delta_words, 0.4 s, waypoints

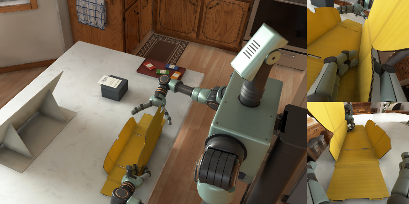R 34 1114 1090, -33 34 -88, -94 0 35, 126, tips 0 -100 128, 12 100 131, -12 100 130. L -4 1129 802, 32 36 88, 94 -25 -24, 7, tips 0 17 145, 12 -9 145, -12 -5 143. Base. Camera 2073, 3 67 74, 100 -4 0

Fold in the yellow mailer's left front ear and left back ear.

R left 10 down 4 near 11 tipaway 0t500497498i500503498m500502498 L down 7 away 1 tipright 1 close 1t500496499i500500500m500495502 B500500500
